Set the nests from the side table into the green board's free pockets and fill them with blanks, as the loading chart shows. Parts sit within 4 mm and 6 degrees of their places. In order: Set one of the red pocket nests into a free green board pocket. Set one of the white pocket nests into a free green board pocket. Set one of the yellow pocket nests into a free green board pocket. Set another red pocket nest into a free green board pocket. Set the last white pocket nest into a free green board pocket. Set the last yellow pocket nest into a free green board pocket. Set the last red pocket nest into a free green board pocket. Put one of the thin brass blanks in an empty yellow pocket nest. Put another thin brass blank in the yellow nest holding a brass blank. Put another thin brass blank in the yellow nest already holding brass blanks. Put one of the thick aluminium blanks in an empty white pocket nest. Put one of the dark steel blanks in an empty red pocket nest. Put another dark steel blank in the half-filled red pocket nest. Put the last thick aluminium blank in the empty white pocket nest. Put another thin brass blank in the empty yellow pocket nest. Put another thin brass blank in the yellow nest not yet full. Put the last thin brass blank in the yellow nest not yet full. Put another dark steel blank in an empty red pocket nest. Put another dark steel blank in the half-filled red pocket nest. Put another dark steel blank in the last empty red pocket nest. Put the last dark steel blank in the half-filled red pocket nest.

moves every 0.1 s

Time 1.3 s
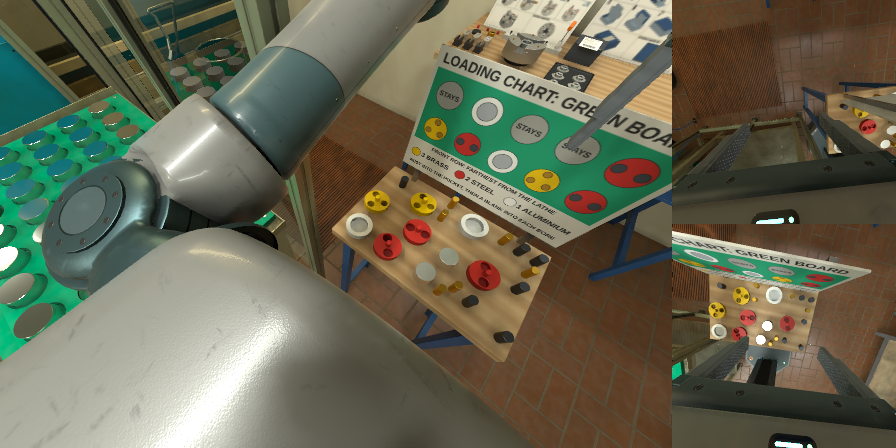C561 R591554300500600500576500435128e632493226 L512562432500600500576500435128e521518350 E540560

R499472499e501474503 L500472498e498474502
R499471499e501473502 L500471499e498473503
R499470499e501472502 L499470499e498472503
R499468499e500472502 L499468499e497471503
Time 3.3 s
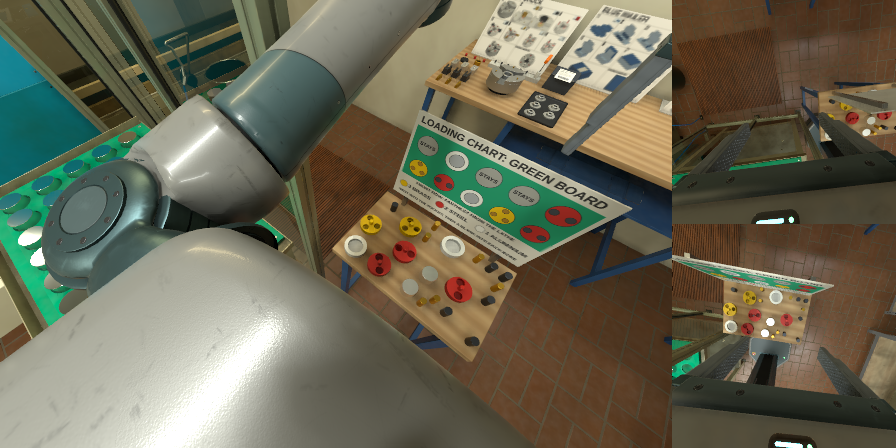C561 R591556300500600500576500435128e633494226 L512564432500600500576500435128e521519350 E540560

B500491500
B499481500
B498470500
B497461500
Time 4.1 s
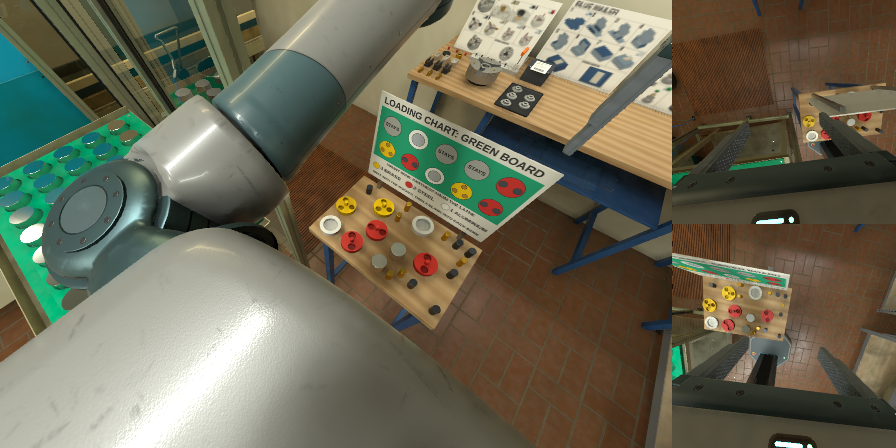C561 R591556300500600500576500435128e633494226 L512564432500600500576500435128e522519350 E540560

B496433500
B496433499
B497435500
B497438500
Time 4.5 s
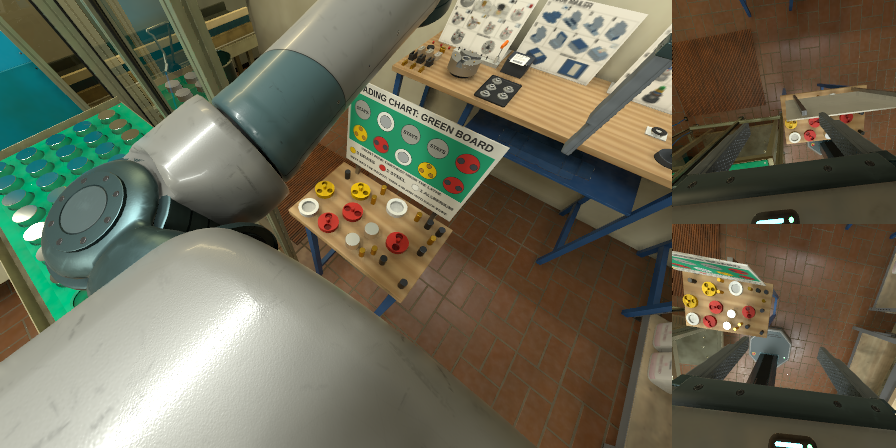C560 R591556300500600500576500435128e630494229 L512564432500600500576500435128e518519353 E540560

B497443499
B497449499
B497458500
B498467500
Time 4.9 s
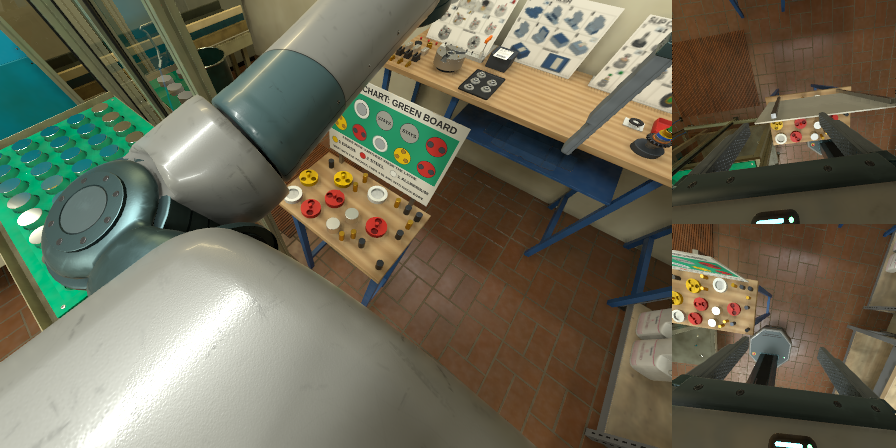C560 R590556300499600500576500435128e630494228 L511564432499600500576500435128e518519353 E540560

B499477500
B499487500
hold
hold
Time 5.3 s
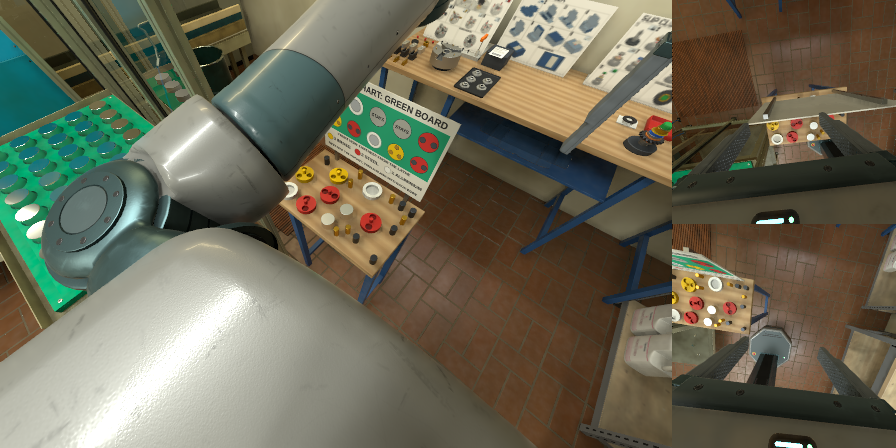C560 R590556300500600500576500435128e632494227 L511564433500600500576500435128e520519351 E540560

hold
hold
hold
hold
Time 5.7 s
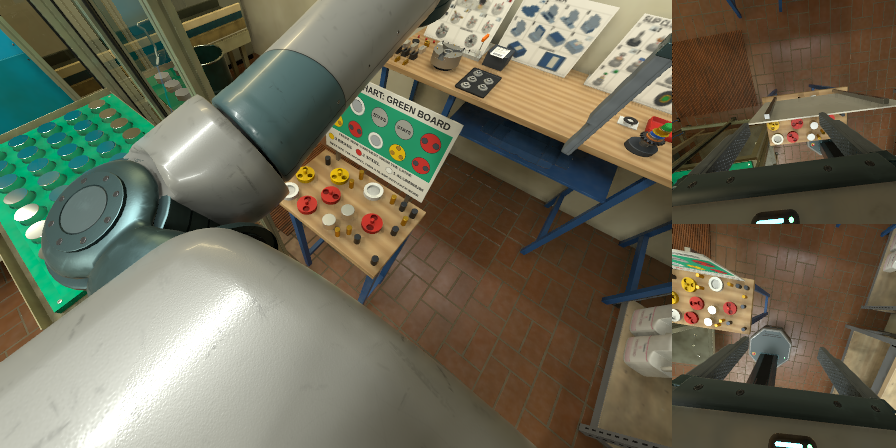C561 R591556300500600500576500435128e633494226 L512564432500600500576500435128e521519350 E540560

R501500493 L492503501502499502500
R501501489 L481508507504498505500
R504502478 L463515514507496510500
R507504467 L448518519509495514500
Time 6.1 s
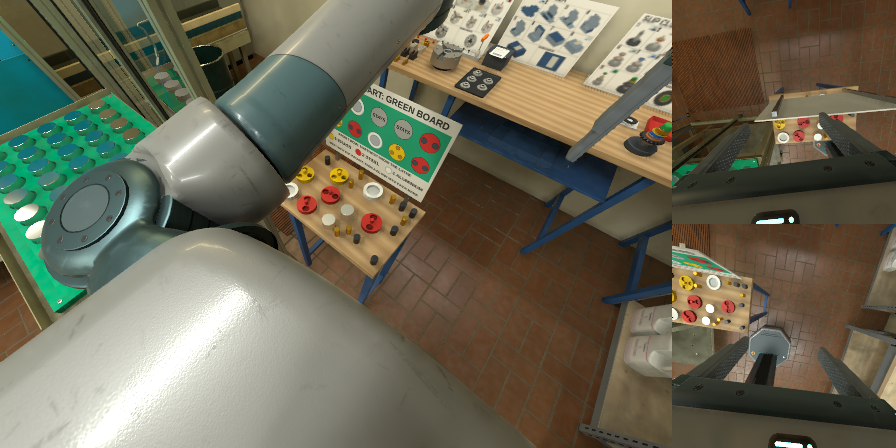C561 R592557296500600500576500435128e634494223 L505567435493600504578508438128e522521350 E540560

R512506453 L431519522512494519500
R515508441e518512447 L419516523514493524500
R517509433e518515438 L413510520515494527500
R517509429e516518433 L411501517515495529500
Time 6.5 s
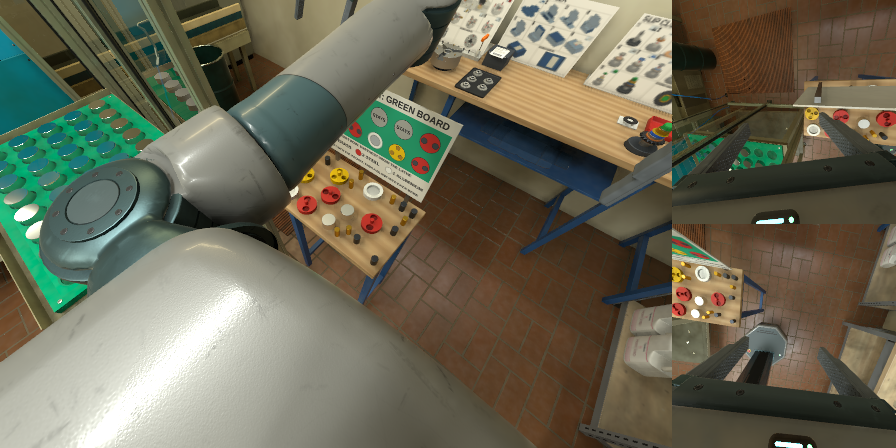C561 R597560278500600501576500435128e639498207 L480573443468593517576536446128e523532352 E540560

R517510428e514523431 L413491512515496530500
R517510428e510525430 L416483508514497531500
R517510428e507529428 L422474503513498532500
R517510428e503532427 L427466499512498532500
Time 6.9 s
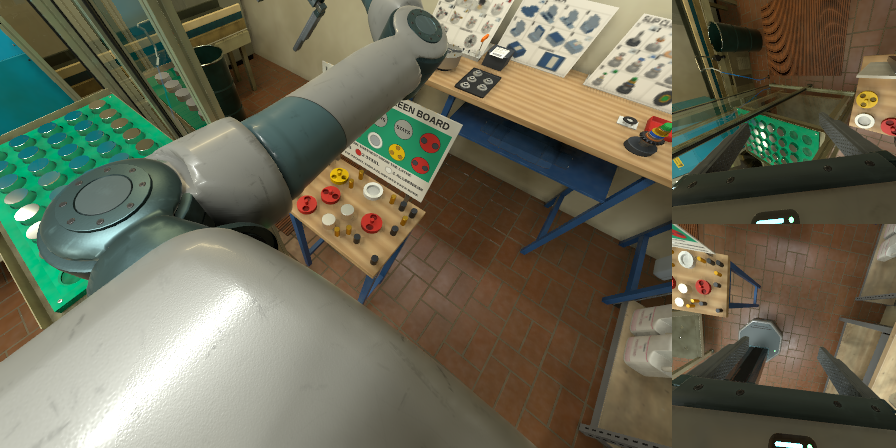C561 R603563255500600501576501435128e643505184 L454568446439574528561566456128e524546353 E540560

R517510429e499536428 L435458496511499533500
R516510431e495538430 L442451492511500533500
R514509439 L450445490510500533500
R512507448 L458440487509501533500
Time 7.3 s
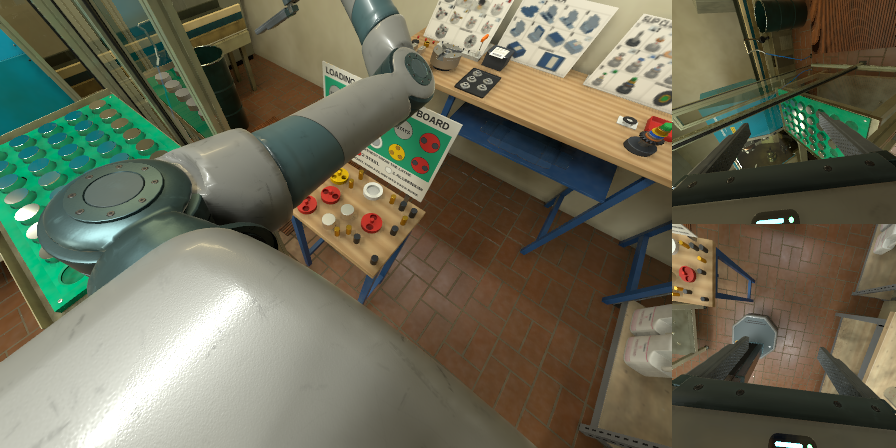C560 R608566234500600501576501435128e642517160 L436552444418545535533588466128e523559352 E540560

R508505462 L467436485508501533500
R505503475 L475433483508501533500
R502501486 L484431481507501533500
L492429479507501533500
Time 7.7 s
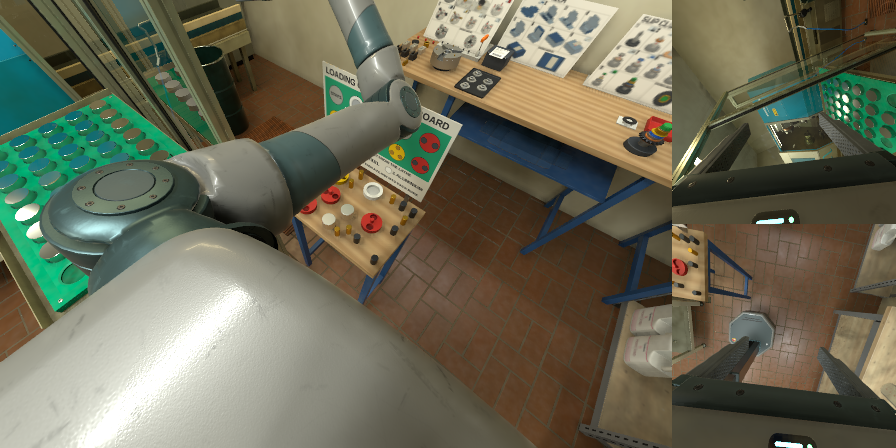C560 R610568227500600500576501435128e639524150 L429534439409515539504596472128e522571351 E540560

L501427477507501533500
L510426474507501534500
L519426472507502534500
L527428470506502534500e489532494
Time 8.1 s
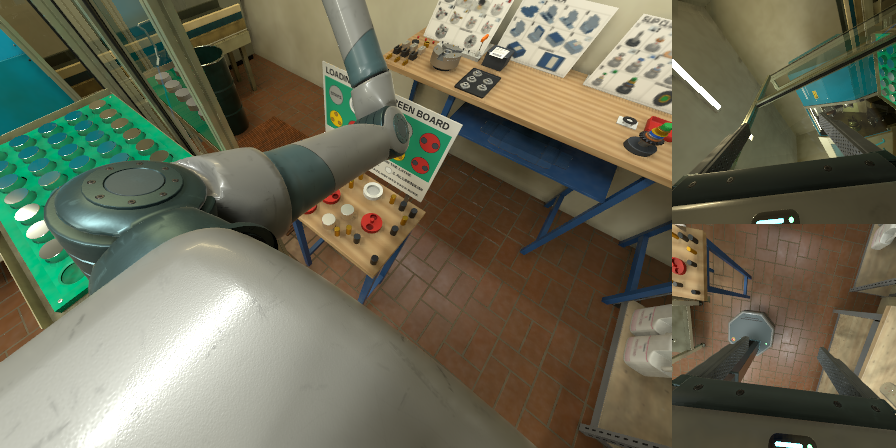C560 R611568226500600500576500435128e639525150 L432507430412474540464591480128e519582349 E540560

L536429468506502533500e490530493
L544432467506501533500e489528494
L552435465507501533500
L558439463507501533500
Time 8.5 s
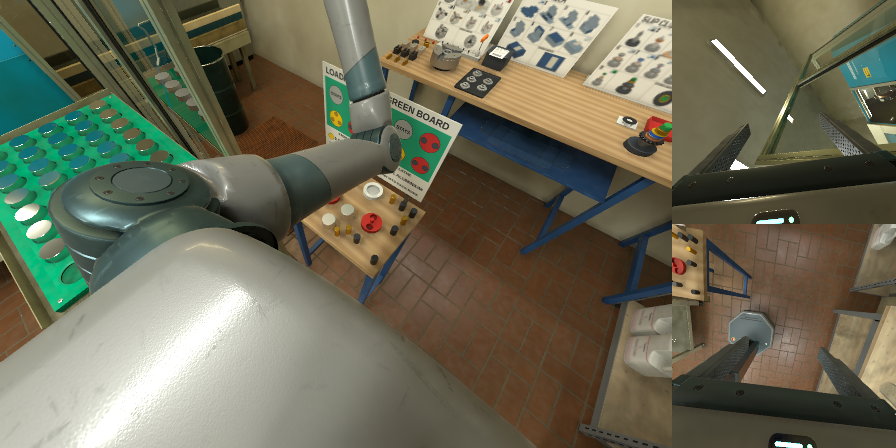C560 R611568226500600500576500435128e639525150 L447486420428443539434574486128e517590347 E540560

L564444461507502533500
L569448459507502533500
L575453456508502533500
L579459454509501533500
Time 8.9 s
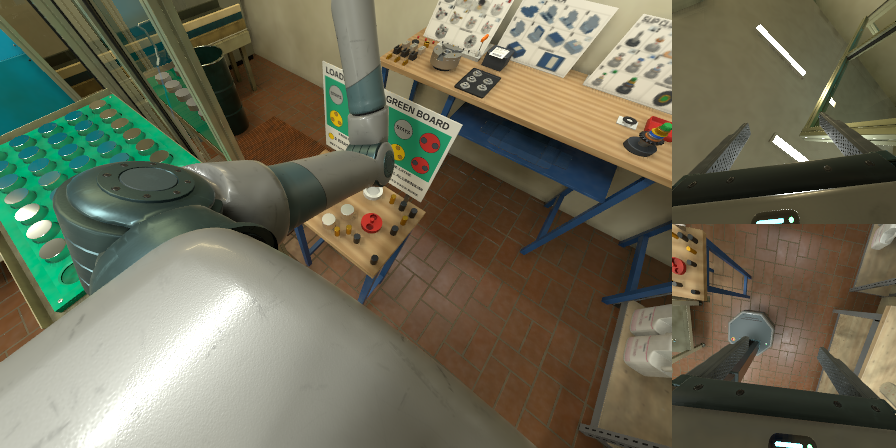C560 R611568226500600500576500435128e639525150 L470469407454418535412547493128e514597344 E540560

L584466452509501533500
L586472451509501533500
L588479449509502532500
L589485447510502532500
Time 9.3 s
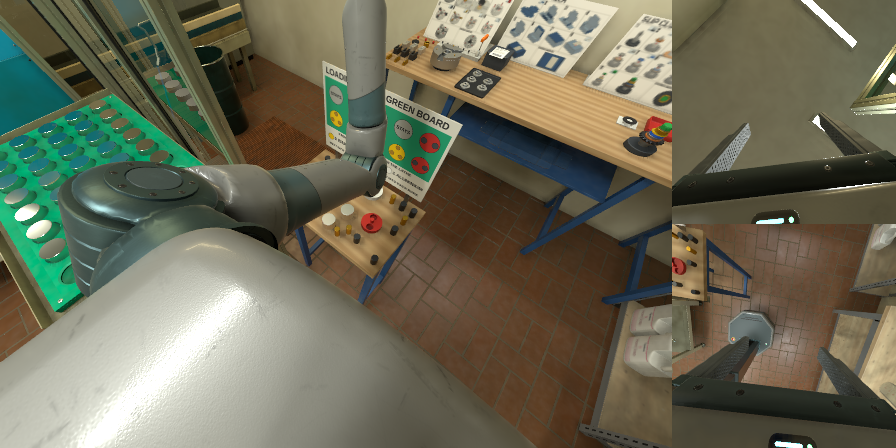C560 R611568226500600500576500435128e639524150 L498461392486405527401514497128e511603343 E540560

L589493446510502532500
L588499445511502531500
L587507444511502531500
L586513443511502530500e481510506
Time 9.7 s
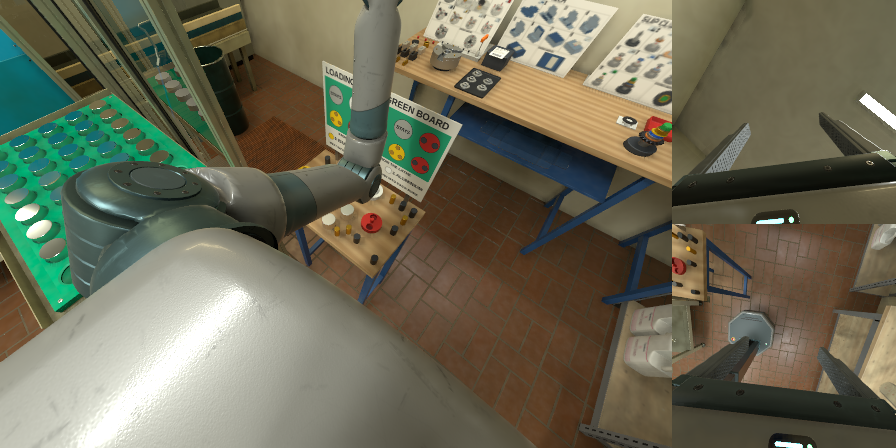C560 R611568226500600500576500435128e639524150 L527461374519403517402480498128e508607342 E540560

L585520443511502530500e481509507
L583527443512502530500e481507508
L580534443512502530500e481506509
L577540442513502530500e482504509
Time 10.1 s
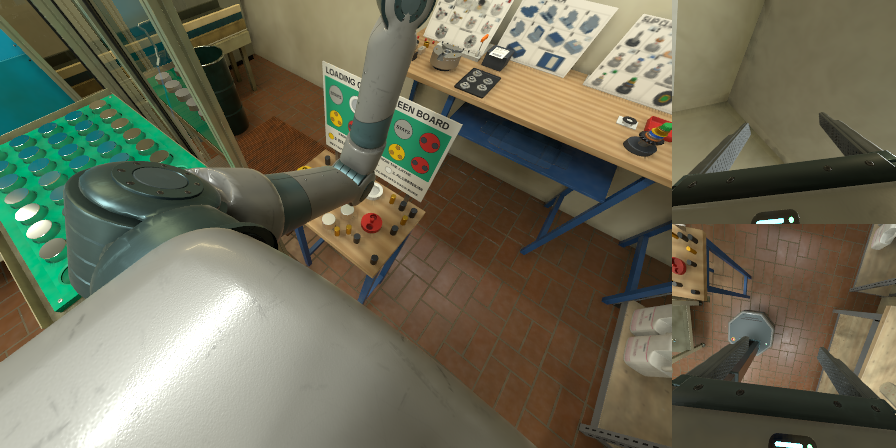C560 R611568226500600500576500435128e639524150 L551468358546411506411454497128e504610342 E540560

L573547443513502530500
L569553443514502530500
L565560444514502530500
L560566446514502530500
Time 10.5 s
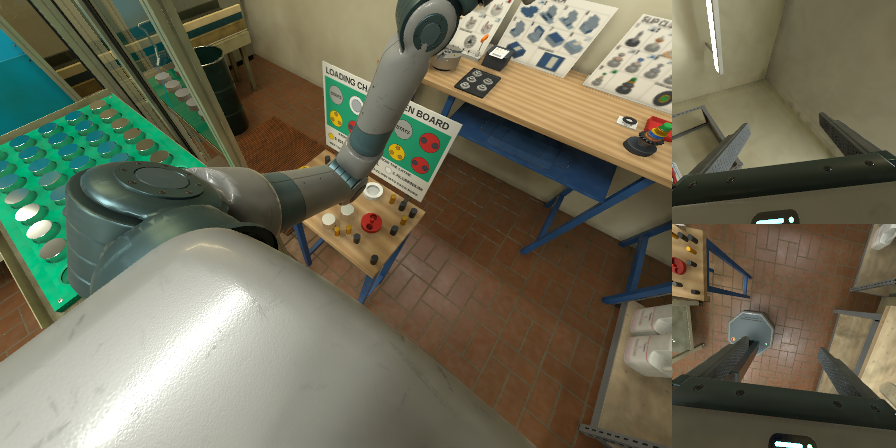C560 R611568226500600500576500435128e639524150 L577487338575434493433426488128e500611344 E540560

L555572448515503530500
L550577450515503530500
L543582453516502530500
L537586456516502530500
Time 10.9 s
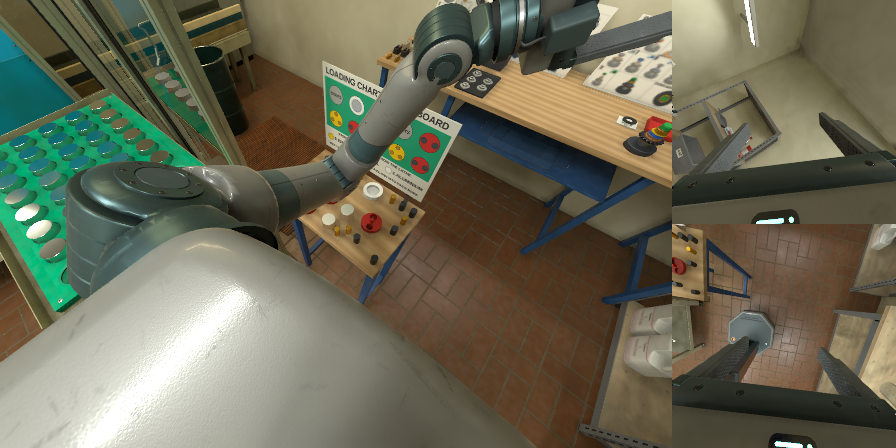C560 R611568226500600500576500435128e639524150 L594512322591463482460412476128e496611347 E540560

L530590459516502530500
L524593463516502530500
L516596467517502530500
L509597472517501529500
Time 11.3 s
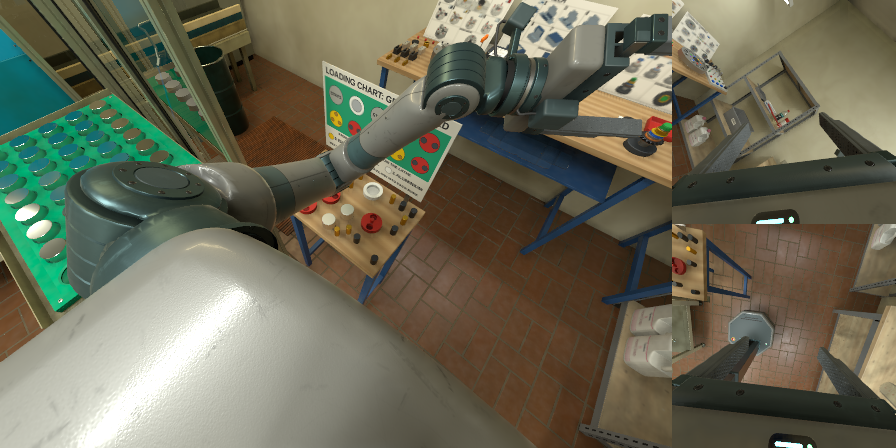C560 R611568226500600500576500435128e639524150 L602542310597498477489409460128e492611349 E540560

L501598477517501529500
L495599481517501529500e488493511
L488598486517502529500e488492512
L481597491517502529500e489492510
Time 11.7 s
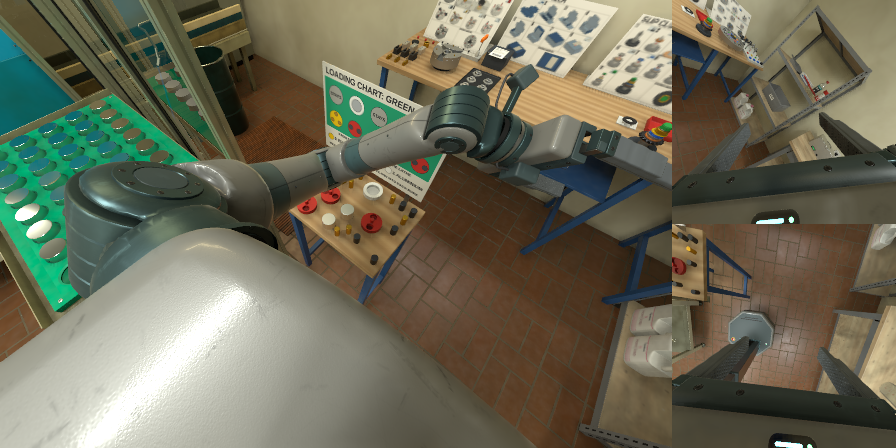C560 R611568226500600500576500435128e639524150 L601574304592532479515419444128e487610352 E540560

L474595496518501529500e489494509
L468592500518501529500
L461589504518501529500
L456586508518501529500
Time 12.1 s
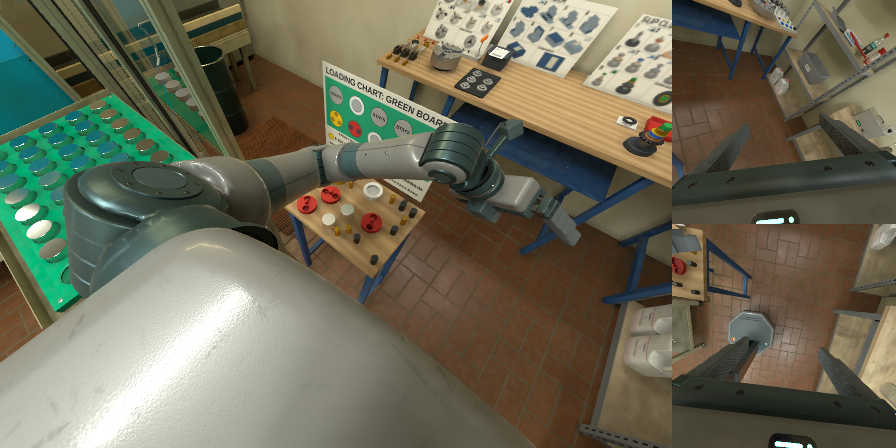C560 R611568226500600500576500435128e639524150 L591604304577562488537440429128e483609354 E540560

L450582513518501528500
L445578517518501528500
L440572521518501528500
L437566523518501528500e488494508
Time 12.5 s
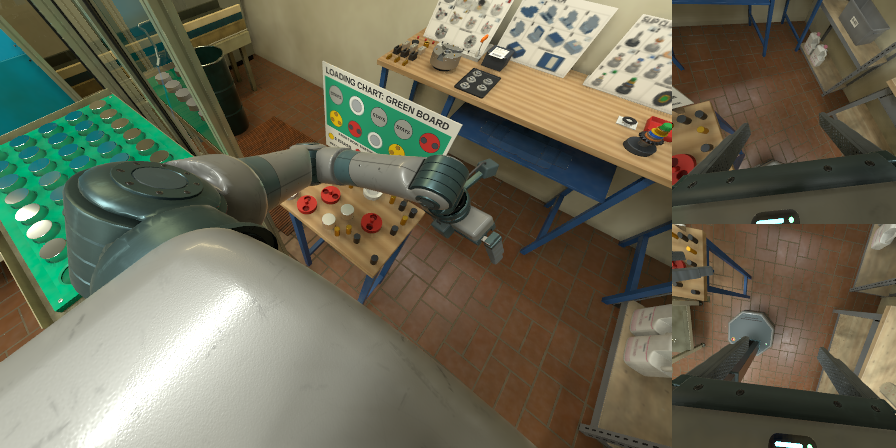C560 R611568226500600500576500435128e639524150 L577626309558582500549465420128e478609356 E540560

L439556523517501526500
L444546522515501523500
L455533518512501518500
L466523513508500513500e496491507
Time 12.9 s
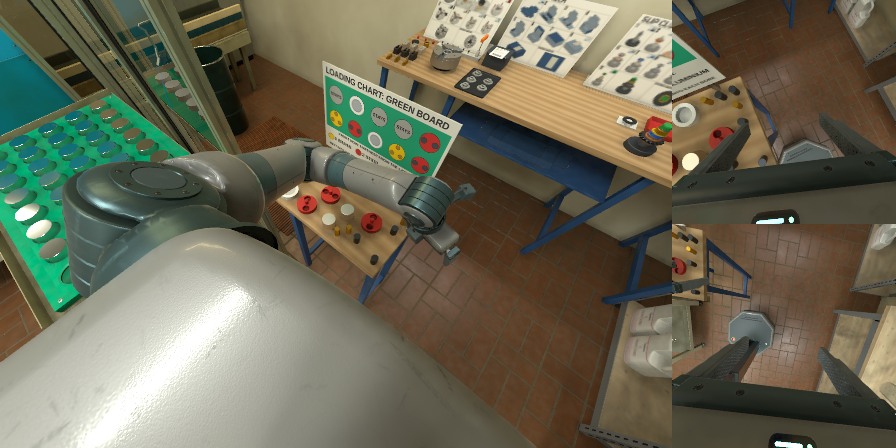C560 R611568226500600500576500435128e640524150 L559643316535592515554493416128e474608358 E540560

L479513507505500508500e499490507
hold
R498499500 L495501502
hold
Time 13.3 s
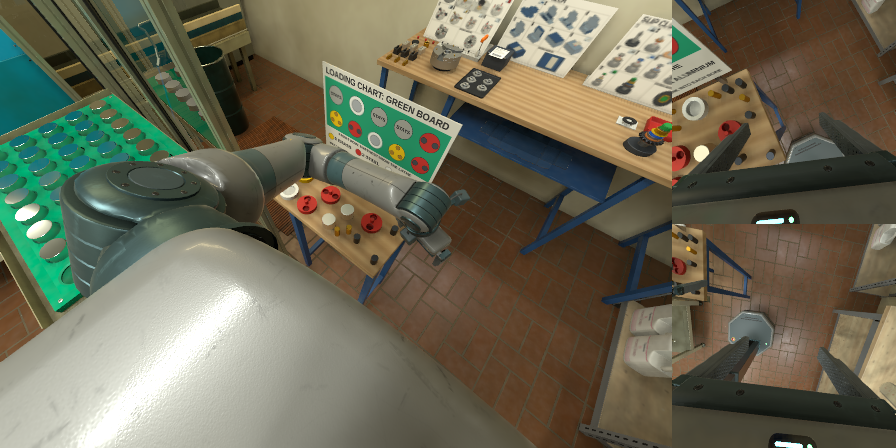C560 R611568226500600500576500435128e639525150 L554646318529594519554501416128e474605360 E540560

hold
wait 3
R496498500 L498499499
L497499499
hold
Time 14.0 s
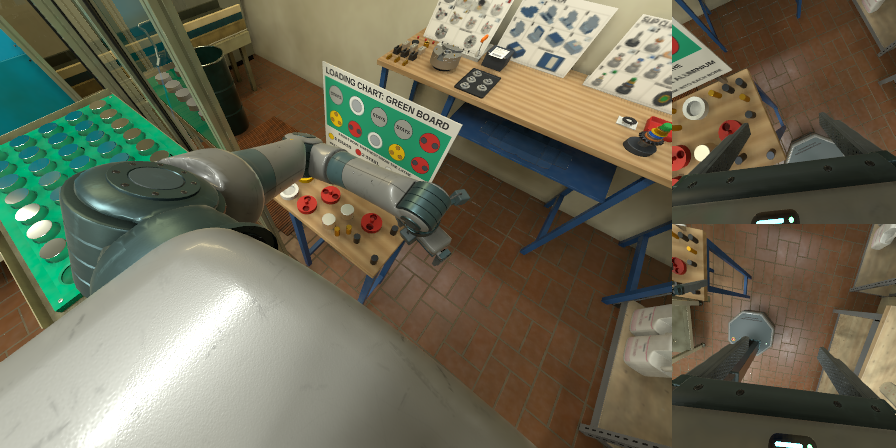C560 R610568226500600500576500435128e640524151 L554646318529594519554501416128e474605360 E540560

hold
L498499500
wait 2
B500501502
B502503510
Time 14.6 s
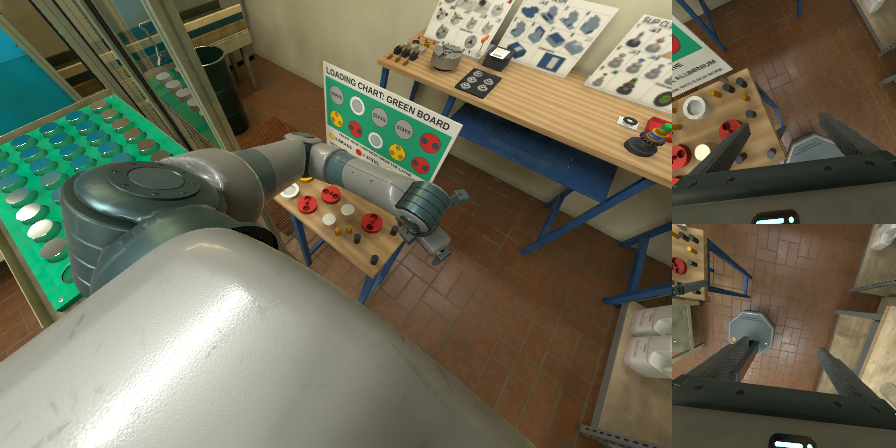C560 R610568226500600500576500435128e639524150 L553646318529594519554501416128e474605360 E540560

B504505523
R497498502 B507508538
B509512552
B510515562
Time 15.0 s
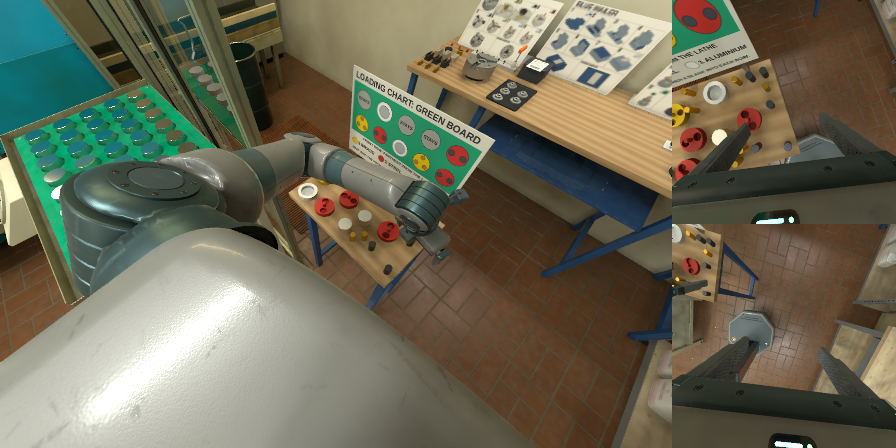C560 R610568227500600500576500435128e639524153 L553646319528594519554501416128e473605362 E540560

B511516569
B512517573
B512517573
B511517570
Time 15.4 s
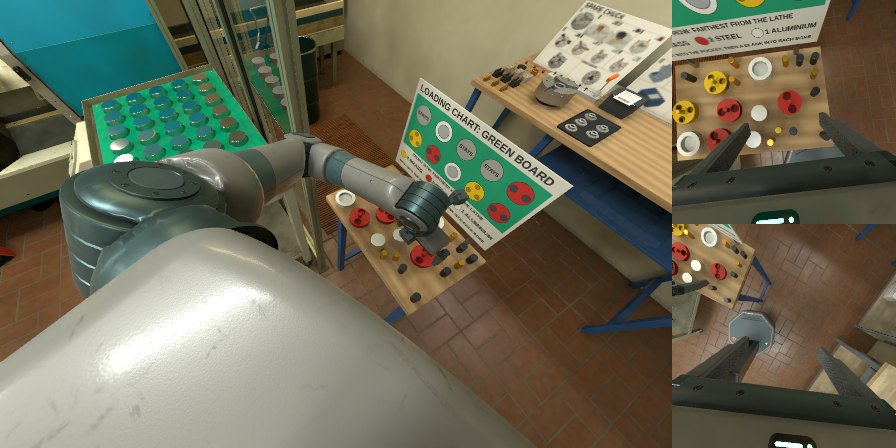C561 R610567226500600500576500435128e638524145 L553646318529594519554500416128e477605359 E540560

B510515564
B509513555
B507510543
B505507529
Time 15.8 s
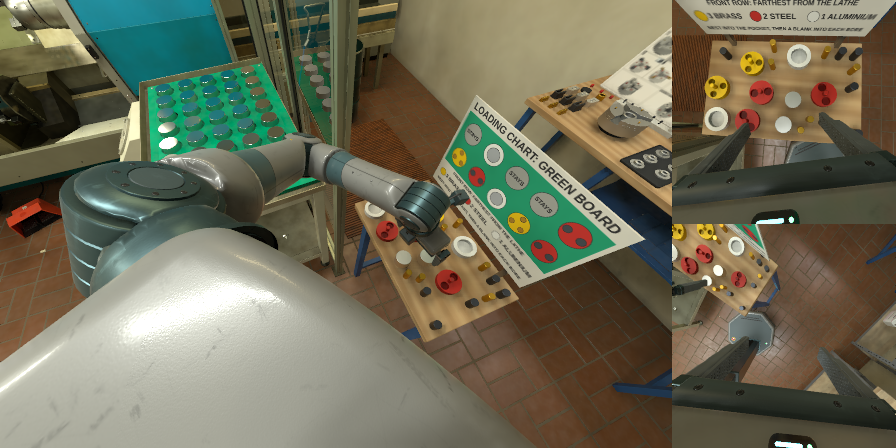C561 R610567226500600499576500435128e639524147 L553646317529594519554500416128e476605359 E540560

B502503514
hold
R500500497501500500500
hold
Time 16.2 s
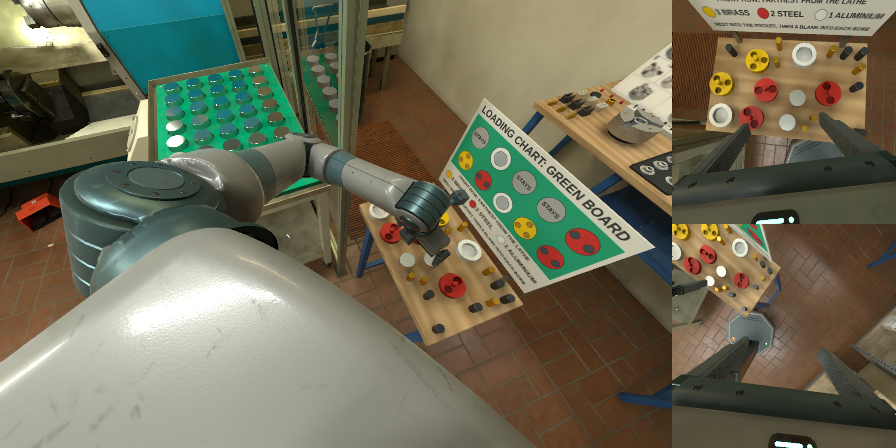C560 R610568226500600500576500435128e639524151 L553646318529594519554501416128e474605360 E540560

hold
hold
hold
hold
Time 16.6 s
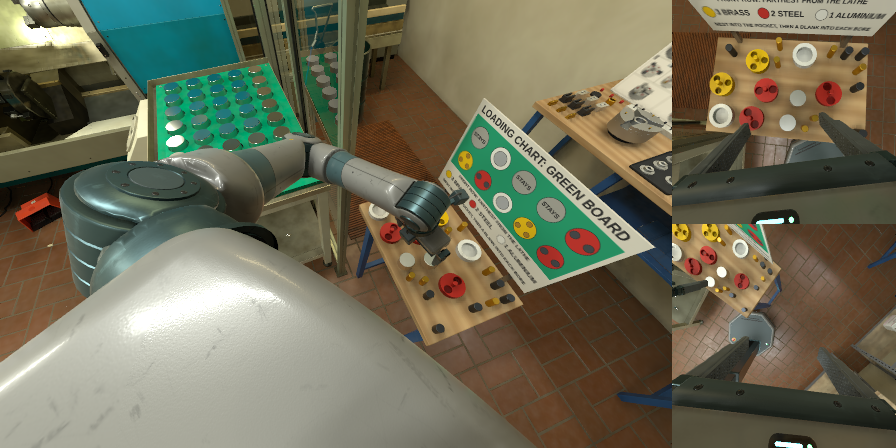C560 R610568226500600500576500435128e640524150 L553646318529594519554501416128e474605360 E540560

R498499498
hold
hold
hold
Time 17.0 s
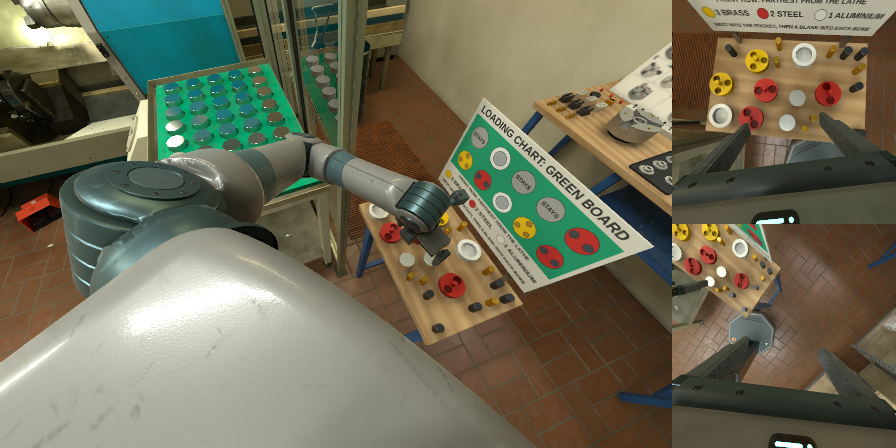C560 R610568226500600500576500435128e639524150 L553646318529594519554501416128e474605360 E540560

hold
hold
E487492
E465477
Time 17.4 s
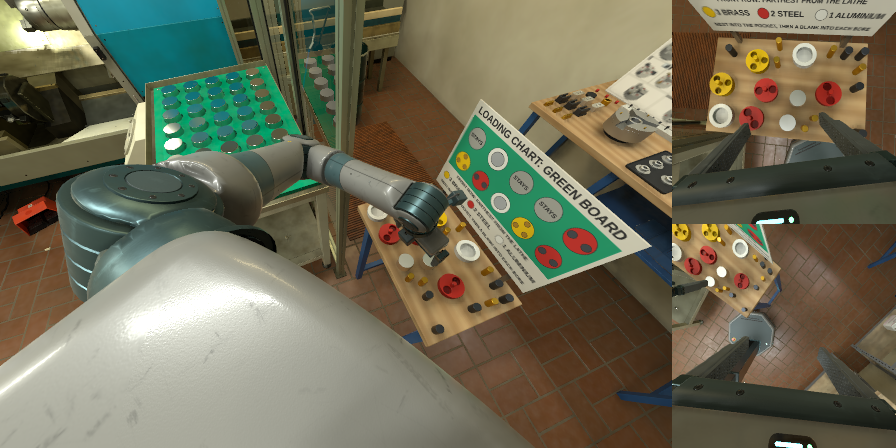C560 R610568228500600500578500437128e641525153 L551647319528594520556501417128e471606359 E539559

E444463
E440460
E456471
hold
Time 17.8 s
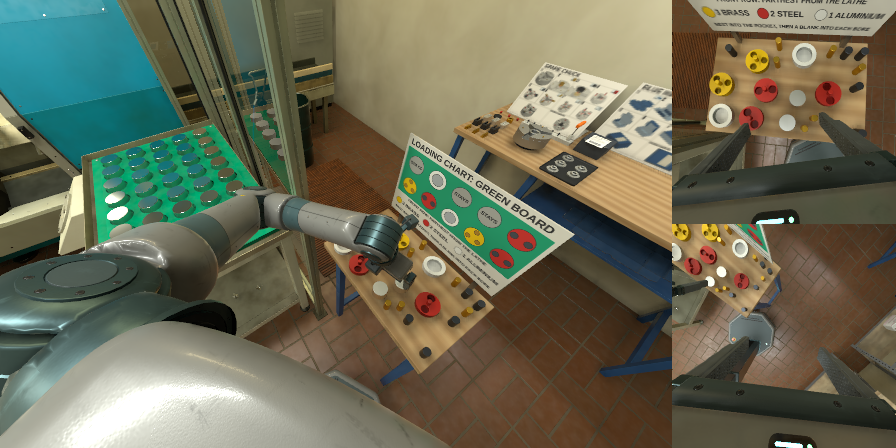C551 R608571251500600500590500456128e655528185 L531650326523594525573501431128e443609348 E526551

hold
hold
hold
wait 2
L497499503500500500460
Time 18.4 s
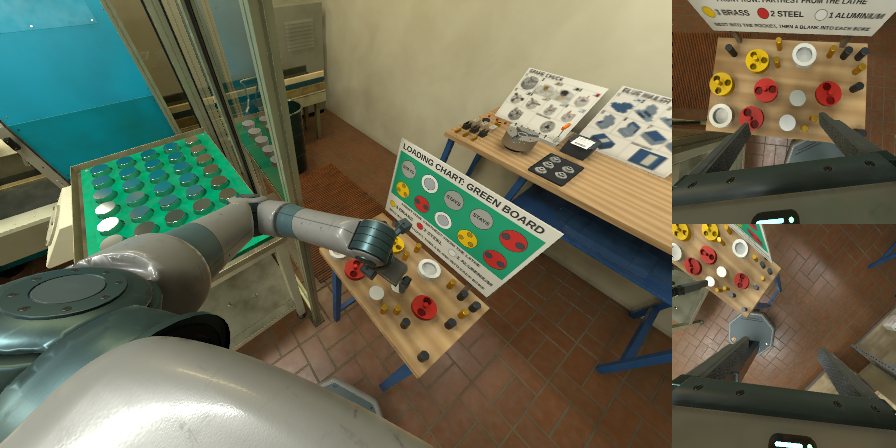C551 R607571253500600500591500458128e656528188 L529650327523594526574501433128e441609347 E525550

L495499507499500500460
L490499515498499501460
L484500523496499502460
L474501530493497505461
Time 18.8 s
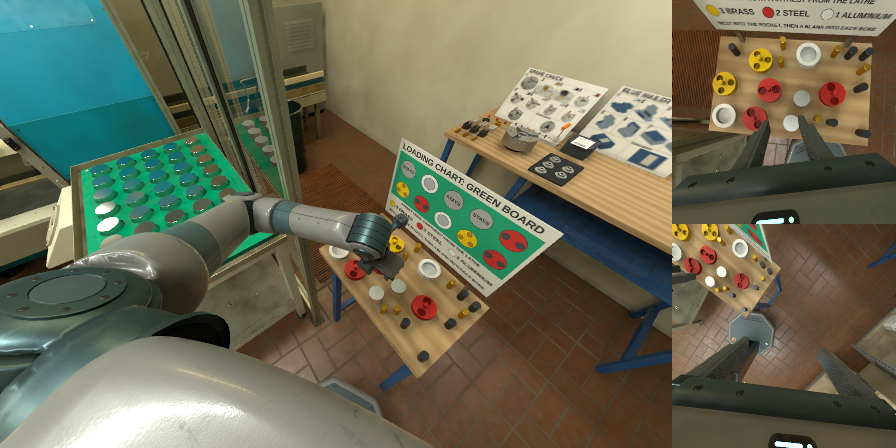C550 R607571253500600500591500458128e655528188 L527650330522594525574500433052e437607348 E525550

L467502535490496508500
L465507535489495509500
L469514533490496508500
L476525528493497506500
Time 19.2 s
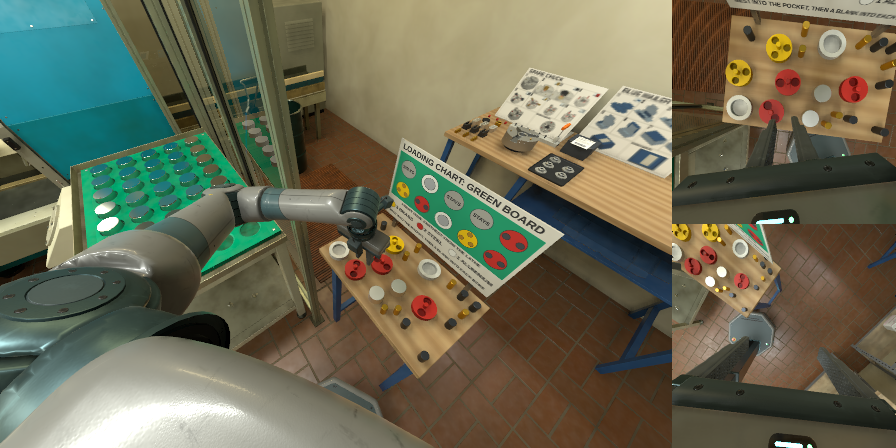C551 R607571253500600500591500458128e656528187 L517652342512598514577500437028e427602349 E525550

L482534523
L488538516
L492537511
L496529505
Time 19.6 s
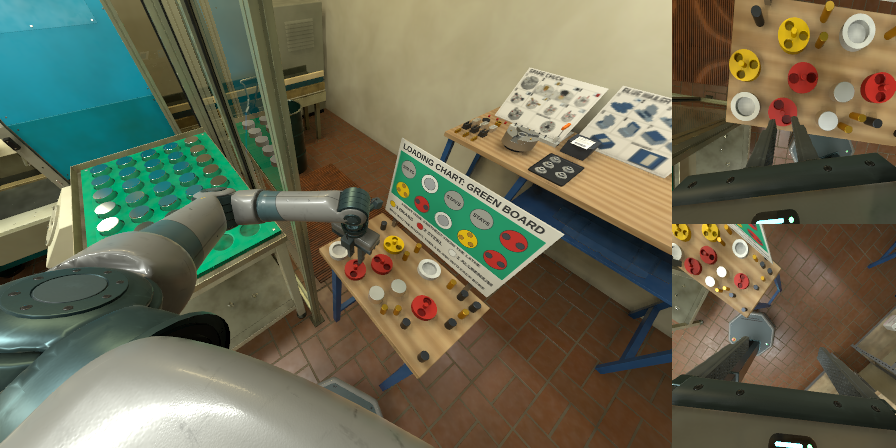C551 R607571253500600500591500458128e656528187 L512664348509599511578500438028e422605347 E525550

L498520503
L499511500
hold
hold
